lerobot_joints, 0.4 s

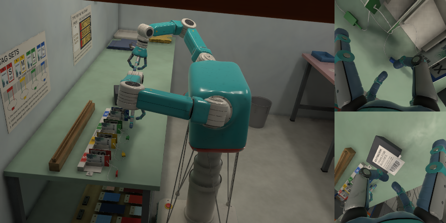R joints 113 93 -93 117 -68 75 44, 432 -328 186, 19 16 -97, -98 0 -19, 14, tips 0 -13 111, 96 0 108, 0 14 111, -96 0 108. L joints 101 23 -83 95 -84 81 93, 396 -22 38, 0 2 -100, 100 2 0, 22, tips 0 18 111, 95 0 109, 0 -18 112, -96 0 109. Torso joints 308. Base. Camera 228 1302 788, 0 -89 -46, -100 -5 8
{"right_j1.pos": 113.4, "right_j2.pos": 93.3, "right_j3.pos": -92.8, "right_j4.pos": 117.1, "right_j5.pos": -68.0, "right_j6.pos": 74.9, "right_j7.pos": 44.0, "right_grip.pos": 11, "right_thumb_x.pos": 0.0, "right_thumb_y.pos": -13.5, "right_thumb_z.pos": 111.1, "right_index_x.pos": 96.1, "right_index_y.pos": 0.0, "right_index_z.pos": 108.5, "right_middle_x.pos": 0.0, "right_middle_y.pos": 13.5, "right_middle_z.pos": 111.3, "right_ring_x.pos": -95.9, "right_ring_y.pos": 0.0, "right_ring_z.pos": 108.2, "left_j1.pos": 101.1, "left_j2.pos": 23.0, "left_j3.pos": -82.8, "left_j4.pos": 94.9, "left_j5.pos": -84.0, "left_j6.pos": 81.1, "left_j7.pos": 92.7, "left_grip.pos": 17, "left_thumb_x.pos": 0.0, "left_thumb_y.pos": 17.6, "left_thumb_z.pos": 111.2, "left_index_x.pos": 95.4, "left_index_y.pos": 0.0, "left_index_z.pos": 108.9, "left_middle_x.pos": 0.0, "left_middle_y.pos": -17.6, "left_middle_z.pos": 111.6, "left_ring_x.pos": -95.6, "left_ring_y.pos": 0.0, "left_ring_z.pos": 109.1, "t1.pos": 308.1, "forward.pos": 0.0, "left.pos": 0.0, "turn_left.pos": 0.0}

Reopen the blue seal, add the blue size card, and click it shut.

{"right_j1.pos": 113.4, "right_j2.pos": 93.4, "right_j3.pos": -92.8, "right_j4.pos": 117.1, "right_j5.pos": -68.0, "right_j6.pos": 74.9, "right_j7.pos": 44.0, "right_grip.pos": 11, "right_thumb_x.pos": 0.0, "right_thumb_y.pos": -13.1, "right_thumb_z.pos": 111.4, "right_index_x.pos": 96.3, "right_index_y.pos": 0.0, "right_index_z.pos": 108.4, "right_middle_x.pos": 0.0, "right_middle_y.pos": 13.7, "right_middle_z.pos": 111.3, "right_ring_x.pos": -96.0, "right_ring_y.pos": 0.0, "right_ring_z.pos": 108.2, "left_j1.pos": 103.4, "left_j2.pos": 24.4, "left_j3.pos": -80.6, "left_j4.pos": 95.7, "left_j5.pos": -81.3, "left_j6.pos": 83.5, "left_j7.pos": 92.9, "left_grip.pos": 17, "left_thumb_x.pos": 0.0, "left_thumb_y.pos": 17.4, "left_thumb_z.pos": 111.3, "left_index_x.pos": 95.3, "left_index_y.pos": 0.0, "left_index_z.pos": 109.0, "left_middle_x.pos": 0.0, "left_middle_y.pos": -17.7, "left_middle_z.pos": 111.7, "left_ring_x.pos": -97.0, "left_ring_y.pos": 0.0, "left_ring_z.pos": 107.4, "t1.pos": 308.1, "forward.pos": 0.2, "left.pos": 0.0, "turn_left.pos": 0.0}
